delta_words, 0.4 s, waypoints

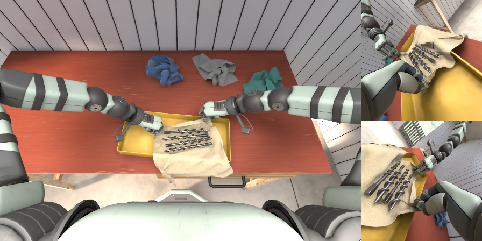R 94 593 322, -24 96 15, -97 -25 5, 0, tips 11 37 102, 18 40 105, 3 41 106, -11 38 102. L -99 628 276, 0 100 1, -100 0 -2, 0, tips 11 -34 104, 19 -41 105, 3 -42 106, -11 -38 102. Base. Head 0 62. Camera 1514, 0 88 47, 100 0 0

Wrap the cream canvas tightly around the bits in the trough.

R left 3 near 1t507531480i496476485m501486491r500500500 L left 1 up 10 away 12 tipaway 2 cw 1 open 1t508461474i495525485m502514492r500500500 B500500500 E501499
